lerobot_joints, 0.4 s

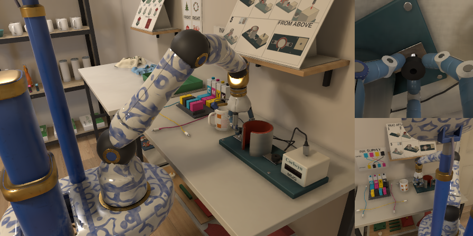R joints 32 36 53 97 -35 60 -2, 546 53 60, 7 0 -100, 82 57 6, 24, tips 0 -20 146, 17 10 146, -17 10 146. Torso joints 411. Base. Camera -66 -675 561, 39 82 -43, 89 -46 -6
{"j1.pos": 31.6, "j2.pos": 36.3, "j3.pos": 53.4, "j4.pos": 97.2, "j5.pos": -34.8, "j6.pos": 59.7, "j7.pos": -1.9, "grip.pos": 17, "thumb_x.pos": 0.0, "thumb_y.pos": -20.4, "thumb_z.pos": 145.7, "index_x.pos": 17.1, "index_y.pos": 9.9, "index_z.pos": 145.6, "middle_x.pos": -17.1, "middle_y.pos": 9.8, "middle_z.pos": 145.8, "t1.pos": 410.9, "forward.pos": 0.0, "left.pos": 0.0, "turn_left.pos": 0.0}

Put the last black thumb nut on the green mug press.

{"j1.pos": 31.0, "j2.pos": 37.1, "j3.pos": 52.5, "j4.pos": 97.6, "j5.pos": -35.6, "j6.pos": 58.4, "j7.pos": -1.4, "grip.pos": 7, "thumb_x.pos": 0.0, "thumb_y.pos": -13.9, "thumb_z.pos": 142.9, "index_x.pos": 8.3, "index_y.pos": 5.2, "index_z.pos": 141.6, "middle_x.pos": -7.3, "middle_y.pos": 3.8, "middle_z.pos": 140.9, "t1.pos": 411.0, "forward.pos": 0.0, "left.pos": 0.0, "turn_left.pos": 0.0}
